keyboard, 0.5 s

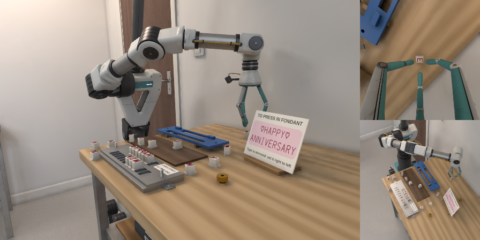R 263 205 962, -1 100 0, 76 0 65, 39, tips 0 -26 199, 22 13 200, -22 13 199. Camera 268, -1 19 98, 100 4 0

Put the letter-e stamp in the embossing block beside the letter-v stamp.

> f3 w1
